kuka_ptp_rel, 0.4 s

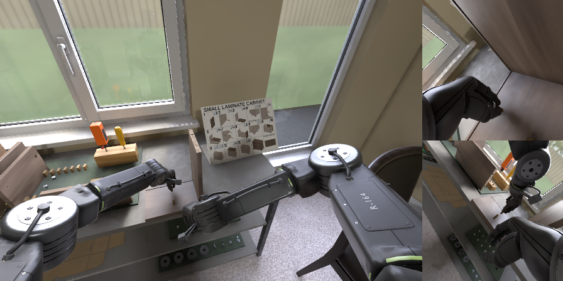R joints 84 34 -112 117 33 -62 86, 472 -53 814, 0 0 -100, 95 30 0, 18, tips 12 24 104, 20 54 105, 5 55 105, -8 34 55, -18 33 50. L joints 79 4 -110 46 71 -35 39, 679 -3 787, 0 0 -100, -94 34 0, 2, tips 13 -31 105, 20 -46 106, 6 -46 105, -8 -34 54, -18 -33 49. Torso joints 681. Base. Head -16 34. Camera 140 -25 1370, 80 -22 -56, -27 -96 0

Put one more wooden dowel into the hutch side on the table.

R: GRIP(17.6)
L: PTP_REL {A1 -0.77, A2 -0.63, A3 0.36, A4 -1.79, A5 0.63, A6 0.44, A7 -1.49}
L: GRIP(0.0)
